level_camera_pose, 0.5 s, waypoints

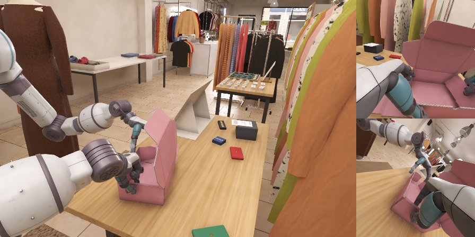R -131 511 622, 23 96 15, 14 -19 97, 9, tips 22 37 152, 23 79 154, 9 54 89. L -115 505 853, 15 72 -68, -99 11 -10, 109, tips 21 7 153, 30 -124 155, 5 -122 155. Base. Camera 581, 1 38 92, 100 -4 0
R467628405523596515514481597009t500500500i500500500m500500500 L471626463515572432401511490109t500500500i500500500m500500500 B500500500

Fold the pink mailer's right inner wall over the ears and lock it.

R468628405524596517514479597000t500503500i501494499m500500499 L472627463514572432401509488110t500499499i496495497m503504501
